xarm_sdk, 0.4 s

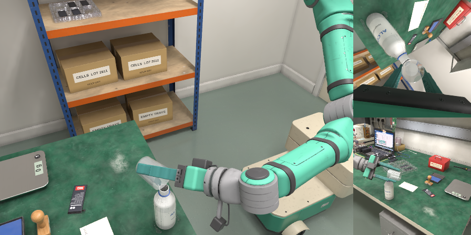R 757 222 935, 56 -76 -31, 68 21 71, 58. Camera 895 687 1489, -32 -71 -63, -91 41 0
arm.set_servo_cartesian([756.8, 222.3, 934.7, 114.0, 39.3, 52.0])
arm.set_gripper_position(387)

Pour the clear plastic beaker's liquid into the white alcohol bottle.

arm.set_servo_cartesian([756.2, 223.7, 935.7, 112.3, 40.1, 50.9])
arm.set_gripper_position(365)
